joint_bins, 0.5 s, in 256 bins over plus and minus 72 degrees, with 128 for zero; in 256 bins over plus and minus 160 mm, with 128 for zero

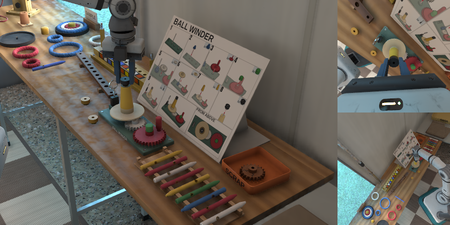R joints -5 17 94 1 70 112, 568 43 151, -1 1 -100, 96 -29 -1, 28. Torso joints 322. Base. Camera 536 -1147 745, 11 85 -51, 99 -13 0

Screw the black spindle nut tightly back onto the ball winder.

128 128 128 128 128 212 51 128 128 128 128
